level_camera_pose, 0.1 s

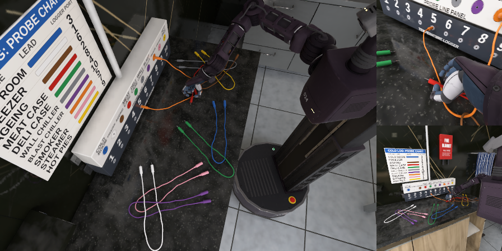R -10 885 663, -7 91 -42, -99 0 17, 13, tips 14 22 90, 14 58 92, 5 36 62, -8 34 56, -18 33 50. Base. Camera 903, -3 87 50, 100 3 0
R498721416493591458401500517013t500500500i500500500m500500500r500500500l500500500 B500500500

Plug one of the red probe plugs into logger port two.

R497725416m500501499r500500499
